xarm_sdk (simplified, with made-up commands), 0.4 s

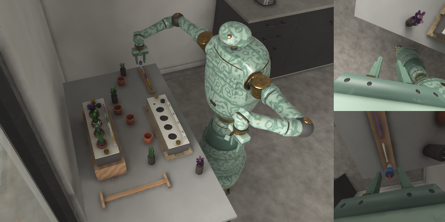R 339 -632 77, 0 -1 -100, 98 -18 0, 44. L 330 408 242, -1 1 -100, -5 -100 0, 38. Base. Camera 1076 1020 1438, -35 -60 -72, -87 50 0
right.set_servo_cartesian([339.4, -631.5, 76.7, -179.8, 0.6, 79.7])
right.set_gripper_position(336)
left.set_servo_cartesian([330.2, 408.0, 241.9, -179.7, 0.5, -2.9])
left.set_gripper_position(291)
base.move(0.0, 0.0, 0.0)

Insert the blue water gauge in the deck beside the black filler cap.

right.set_servo_cartesian([340.6, -630.2, 72.1, -179.8, 0.5, 79.7])
right.set_gripper_position(27)
left.set_servo_cartesian([330.0, 408.1, 242.0, -179.7, 0.5, -2.9])
